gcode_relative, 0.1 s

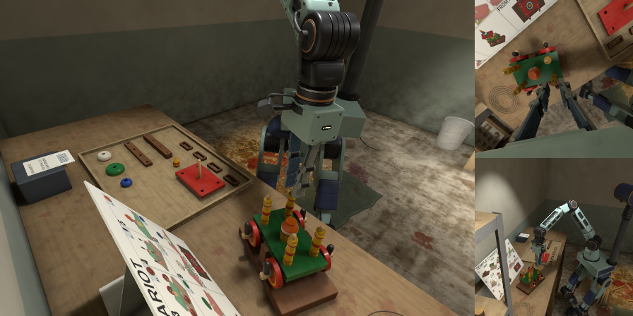R 498 -84 188, 2 -1 -100, -88 -48 -1, 24. Base. Camera 935 -157 535, -82 -9 -56, -14 99 4

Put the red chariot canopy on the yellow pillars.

G91 G1 X-10.9 Y-16.1 Z3.0 A0.0 B0.0 C0.8 S23.8
